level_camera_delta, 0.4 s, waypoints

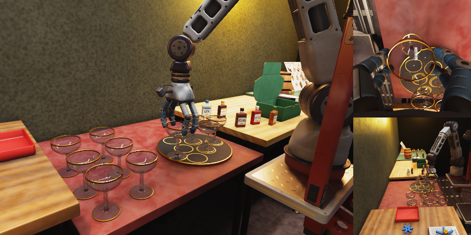R 17 247 728, 0 100 0, -68 1 74, 75, tips 19 -46 147, 18 45 147, -18 44 147, -18 -47 147. Camera 412, 1 28 96, 100 -5 0

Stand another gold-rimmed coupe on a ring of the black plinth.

R514503617500522500485t499512499i500479498m500480498r500524497
